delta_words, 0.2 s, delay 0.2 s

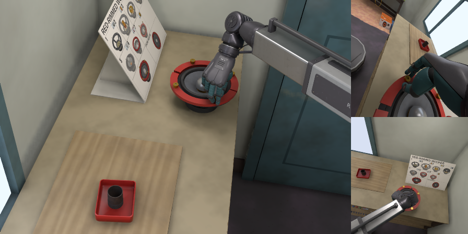R 197 944 1074, 1 100 1, -52 1 -85, 23, tips 15 28 122, 24 66 123, 7 66 123, -8 31 78, -18 32 71. Base. Camera 1059, 5 70 72, 100 -7 0

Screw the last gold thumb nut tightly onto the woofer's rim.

R left 2 away 1 tipnear 1 ccw 26 close 1t500500500i500500500m500500500r500500499l500500500 B500500500
